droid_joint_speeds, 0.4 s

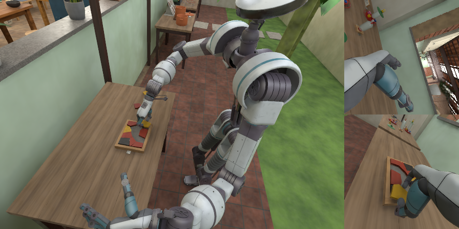R joints 47 57 -71 120 42 -45 17, 492 -119 44, 2 1 -100, 65 76 2, 22, tips 24 29 134, 25 86 135, 9 56 80. L joints 12 15 40 111 76 -62 57, 607 476 346, 59 -80 13, -80 -54 27, 119, tips 21 13 152, 30 -130 154, 6 -130 154. Torso joints 560. Base. Camera 474 748 949, -14 -72 -68, -99 11 9

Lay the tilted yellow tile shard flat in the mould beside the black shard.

[0.02, 0.01, 0.00, -0.03, 0.07, 0.04, -0.05, 0.76, 0.000, -0.013, 0.003, -0.003, 0.013, 0.000, 0.000, 0.000, 0.000, 0.00, 0.00, 0.00, 0.00, 0.00, 0.00, 0.00, 0.00, 0.000, 0.000, 0.000, 0.000, 0.000, 0.000, 0.000, 0.000, 0.000, 0.000, 0.000, 0.000, 0.000]
